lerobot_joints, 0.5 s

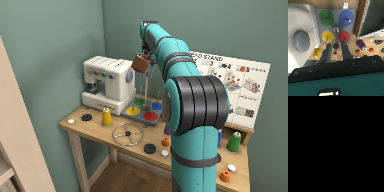R joints 59 19 71 0 90 -162, 475 -675 241, 0 0 -100, -97 -24 0, 28. Base. Camera 164 133 632, 32 -80 -51, -92 -39 4
{"j1.pos": 58.5, "j2.pos": 19.3, "j3.pos": 70.9, "j4.pos": 0.2, "j5.pos": 89.5, "j6.pos": -162.2, "grip.pos": 25, "forward.pos": 0.0, "left.pos": 0.0, "turn_left.pos": 0.0}

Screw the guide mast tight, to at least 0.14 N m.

{"j1.pos": 58.5, "j2.pos": 19.4, "j3.pos": 70.7, "j4.pos": 0.3, "j5.pos": 89.7, "j6.pos": -150.4, "grip.pos": 0, "forward.pos": 0.2, "left.pos": 0.1, "turn_left.pos": 0.0}
